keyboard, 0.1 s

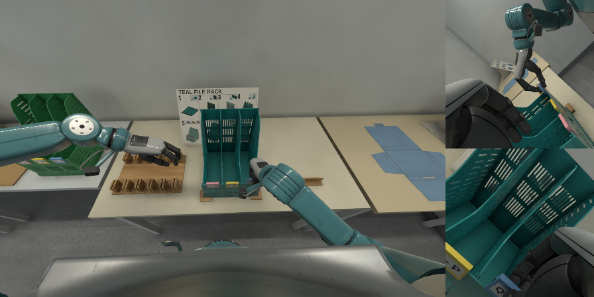R 113 505 241, 0 100 0, -5 0 100, 3, tips 15 37 124, 21 55 125, 4 55 125. L -169 410 253, 31 95 6, -95 31 -8, 18, tips 15 -31 124, 21 -63 125, 4 -63 125. Base. Camera 680, 0 80 60, 100 0 0

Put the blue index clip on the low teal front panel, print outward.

R> f3 x3
